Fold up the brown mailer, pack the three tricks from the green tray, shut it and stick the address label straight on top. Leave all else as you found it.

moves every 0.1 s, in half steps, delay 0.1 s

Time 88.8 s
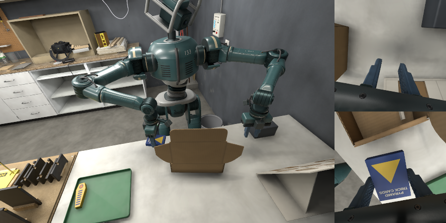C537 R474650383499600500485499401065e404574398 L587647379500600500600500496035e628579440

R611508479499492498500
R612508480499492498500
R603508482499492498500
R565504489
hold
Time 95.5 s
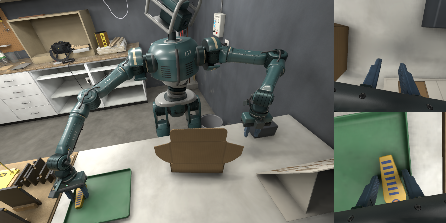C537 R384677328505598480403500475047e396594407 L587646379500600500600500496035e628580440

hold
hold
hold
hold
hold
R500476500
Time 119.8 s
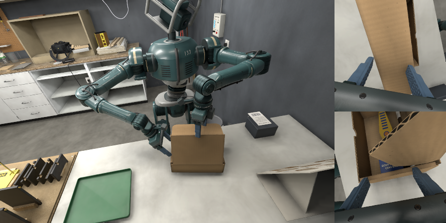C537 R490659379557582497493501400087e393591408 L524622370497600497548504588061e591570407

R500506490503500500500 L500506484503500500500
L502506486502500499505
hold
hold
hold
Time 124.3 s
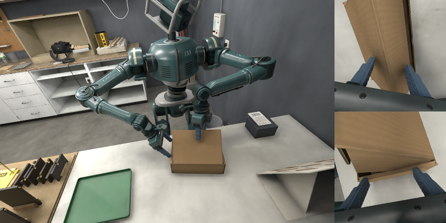C537 R489660378556582497492502400089e393591408 L527638378499599485547514587061e597576410

hold
hold
R497514500498500504500 L501518504493502501500
R497522500498500507500 L503532510486502501497
R494524499 L503540513481502502500
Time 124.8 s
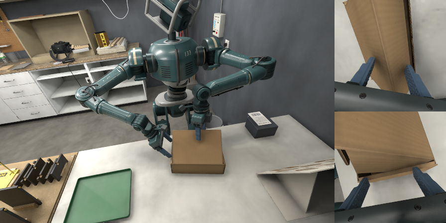C537 R490660378556583496492501400089e393591408 L527638378499599483547516587062e598576411

L502540512480502501500
L502540512484502500500
L502540512492502499500
L502538516504502499500
L502536519516502498504
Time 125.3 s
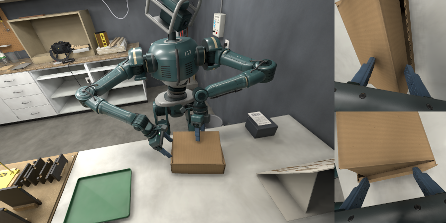C537 R490660378556583496492501400088e394591408 L527647382498595468547529583060e601581412

L503534523526502497500
L501532524530502496500
L502530522530500496500
L501526514526500497500
L502524509522500498500
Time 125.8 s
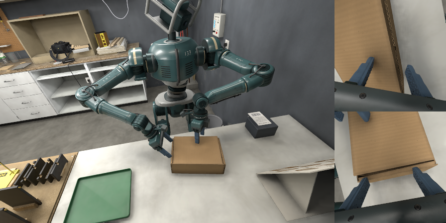C537 R490660378556583496492501400089e393591408 L528655388499599488548511587064e599585412

L501522504516500498500
L500514500
hold
L500510500503502500500
hold
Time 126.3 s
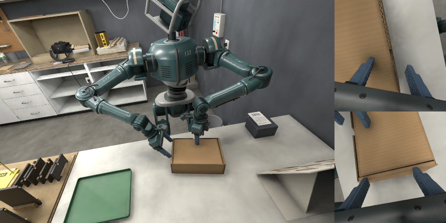C537 R490660378556583496492501400089e394591408 L528658389500600499548501588064e598587411

hold
R483496501 L500476500
R471470502496498508491 L505446503502498499497
R470454501495496509500 L536446520491492502500
R467462503497494512478 L572470545482486504493
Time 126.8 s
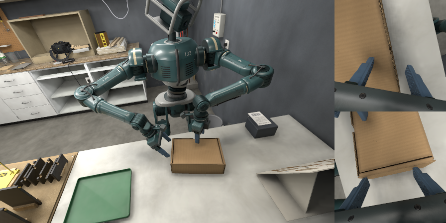C537 R487657378554584496492501400088e391590410 L528653389499600499548501588064e599584411

R466476502498492517500 L597488558478482505500
R463484501496492518483 L602494557475480504495e604488599
R461488503498492517500 L602494542474480505500
R461488503498490517484 L606494521474480505496
R463488501498490520500 L620498497475478504500
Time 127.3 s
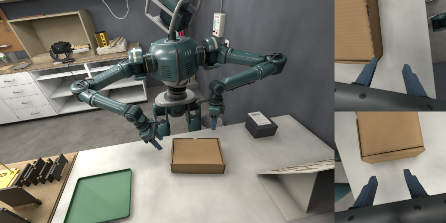C537 R477651379542591497499497400054e388584412 L552648402497598478533522592052e624580434

R466486502498492520490 L630498484475480504500
R471490502498494514500 L622498496480484503500
R478492502499494511494 L604498512484486502495
R480494501500494510500 L593498521486488501500
R483496501499496508500 L591498525488490502500
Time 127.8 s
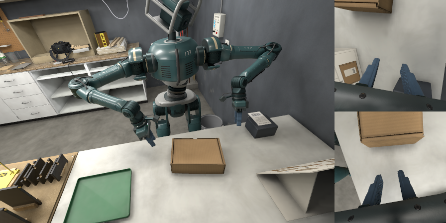C537 R469647379529596498507496400029e387581414 L583647402499591458516541590043e638580474

R490498500 L587500539488490502500e482492632
R496500501e500494500 L583498554487490503496e470494639
L580498562487490503500e456490637
L575498566487488503500e446480625
L562500568487488503500e439478610
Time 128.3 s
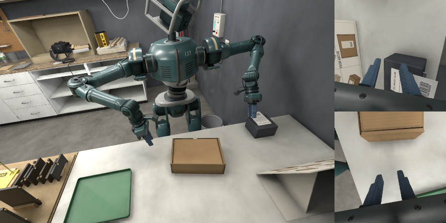C537 R466647379526597498509495400029e387580414 L606646414501585447507552585039e631578509

L546498571487490503496
R500500500 L536498571487490503500
L529498572487488503495
L506498579482484504500
L479498580478484505500
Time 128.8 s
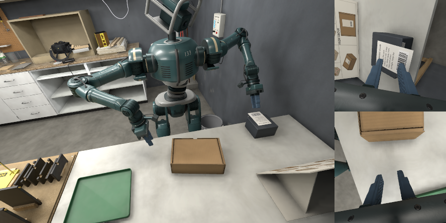C537 R466647379526597498509495400029e387580414 L618646433506578437497563578030e614569534

L477496551484488502500
hold
hold
hold
hold
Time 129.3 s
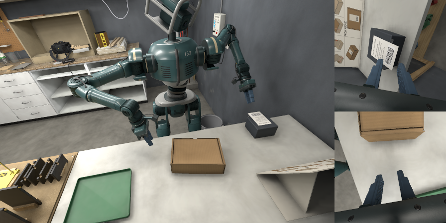C537 R466647379525597498509495400029e387580414 L615645443510571430490571570030e599566544

hold
L500500503
R500498503 L501498504
L501498504
hold
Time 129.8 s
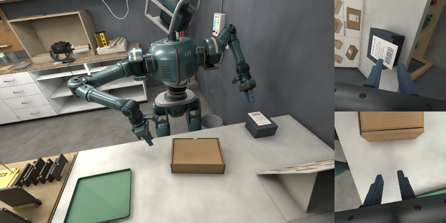C537 R466647379525597498509495400029e387580414 L615645444510571430490571570030e599564544

hold
hold
L504520489494500499500
L510542477486502498500
L515550470483502498500
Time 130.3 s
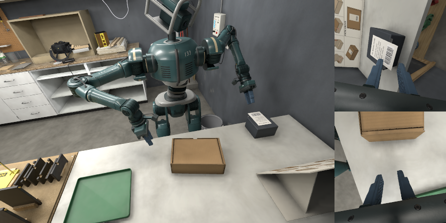C537 R466647379526597498509495400029e386580414 L616648443510568428490573568030e600567544

L514546473486500498500
L509534475492500499500
L504524476
L504520479
L502516480
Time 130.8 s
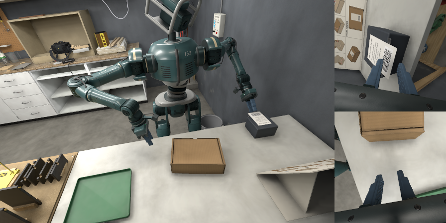C537 R466646379526597498509495400029e386580414 L619657436510561422491579561030e602585543

L501510489
hold
L500500500
L500498500500500500470
hold
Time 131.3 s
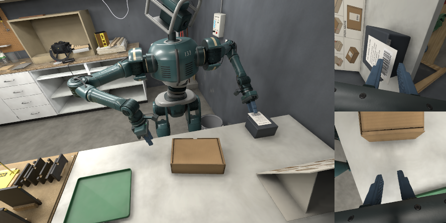C537 R466646379526597498509495400029e386580414 L619659434510562422491579561030e603590542

L500500500
hold
hold
hold
R502502499 L500508497
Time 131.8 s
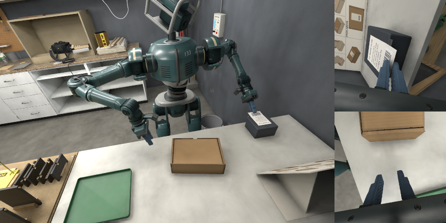C537 R466646380526597498509495400029e386580414 L619658434511561421491579560006e603589542

hold
hold
hold
L501488494
L501468494
L502452496
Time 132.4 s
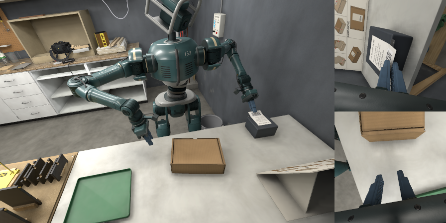C537 R466647380526597498509495400029e386580414 L619655433511561421491580560002e603588542

L502442506504502499500
L510426510504504499500
L516422500504504499500e520386477
L514436479504504499500e522424470
L506454459503504500500e527472473
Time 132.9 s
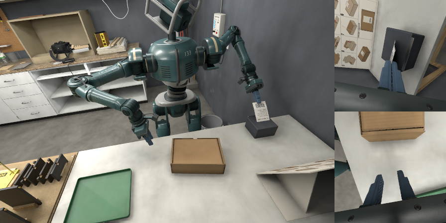C537 R466647380526597498509495400029e386580414 L621638433509564424493577563000e606568540

L491476433503506500500e543542471
L480490414503506500500
L472494413
L466496425502502499500
L462496433502502499500
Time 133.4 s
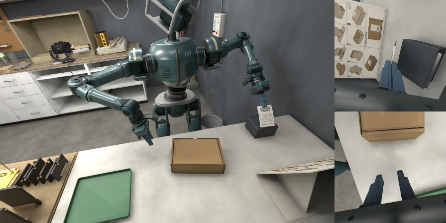C537 R466647379525597498509495400029e386580414 L617634414505566425495575566000e619576529

L461496434502502499500
L449498433502502499500
L435498431503502500500
L427496433
L425496434502502499500
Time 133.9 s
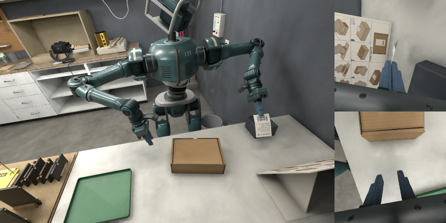C537 R466647380525597498509495400029e386580414 L603633396504567426497574567000e632582506

L418498445
L410498454501502502500
L406498462501504502500e493476365
L406496465e483472366
L409498475502502499500
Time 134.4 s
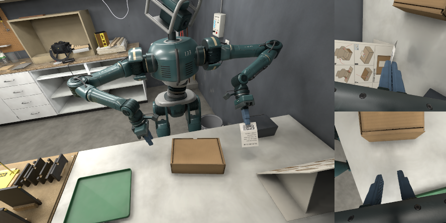C537 R466646380525597498509495400029e386579414 L580632383502569427498573569000e637577470

L413498487503502500500
L417498495501504502500
L418498496501504502500e452492408
L427498502
L435496505502502499500
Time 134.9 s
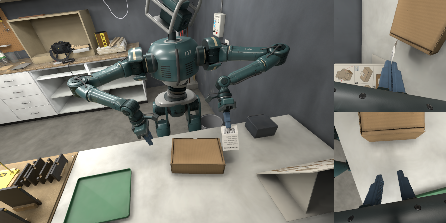C537 R466647380525597498509495400029e387579414 L557632380500570428500572570000e628574441

L440498512503504500500
L439498513
L432496518503504500500e442496439
L422496521504504499500e428492432
L416496503504504499500
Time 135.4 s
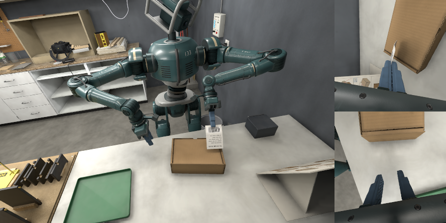C537 R466647380525597498509495400029e387579414 L540631384499572430502570572000e615573424

L411498481504504502500
L408496461504506502500
L410496454503506500500
L442496469
L479498489
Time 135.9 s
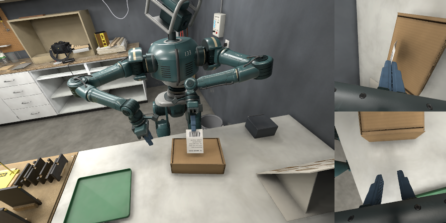C537 R466647379525597498509495400029e387579414 L516630376496574433505567574000e593573408

hold
hold
hold
hold
hold
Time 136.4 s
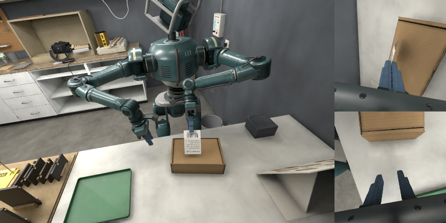C537 R466647380526597498509495400029e386580414 L516630376495574433505567574000e591574407

L502500499
hold
L502500499
hold
hold
R520502487500494510500 L500524500
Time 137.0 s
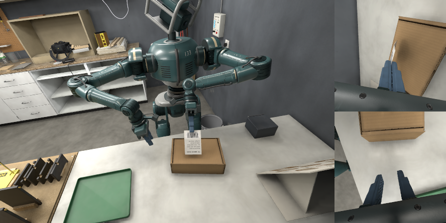C537 R466647380526597498509495400029e386580414 L516630376495574433505567574000e591574407

R539502475501490517500 L500544503
R550502466502488522500 L502552506e493524495
R548502467499488521500 L502546512
R548504470499488521500 L501542517497500500500
R549504471501488520500 L501542520496500501500
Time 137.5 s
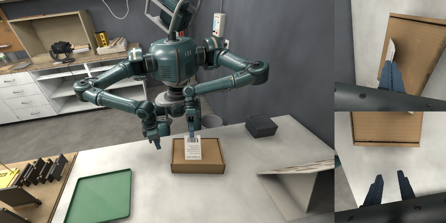C537 R476647373510600500519498402029e400578401 L516641377496574433504567574000e590579407

R557506475500490516500 L501542520494502499500
R568508482500494510500 L499540518494502499500
R575510489 L500536516494500502500
R582512494 L502530512494500502500
R586512496 L501518507
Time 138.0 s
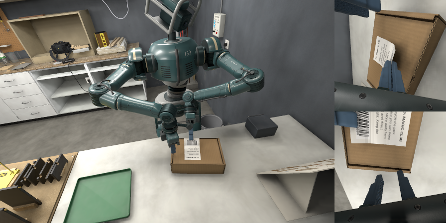C537 R494650367499600501525501403029e422579389 L516651382495570429504571570000e588587407

R585512494 L500506503
R577518495
R566526496
R543530496
R522530498
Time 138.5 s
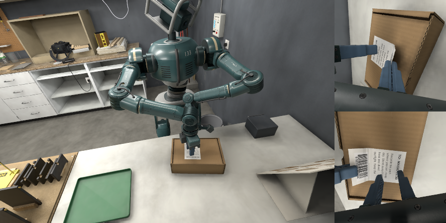C537 R514655366499600501525501403029e443583386 L516653383495570428504572569000e588589407

R506530498
R502528499
R498518501
R498514501
hold
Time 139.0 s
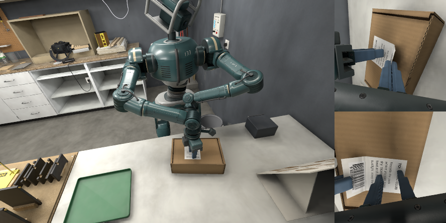C537 R515659366500600499525500403029e446586386 L516653383495570428504572570000e588589407

R498514501
L500498500499500498514
hold
hold
hold
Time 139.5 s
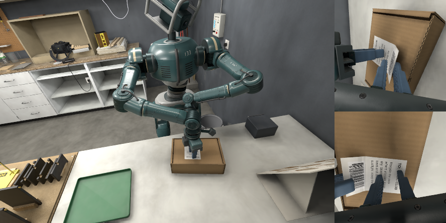C537 R515659366500600499525499403029e446586386 L516653382495569428505572569014e588589407

hold
hold
L502502503
L503500526
L504496543501500502493
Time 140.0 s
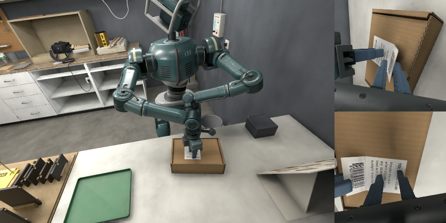C537 R515659366500600499525499403029e446586386 L516653384495569428505572569014e588589407

L503478526506500501500
L502466496507498499490
L500480474507498499500
L498504468506500498500
L498516466504500499500
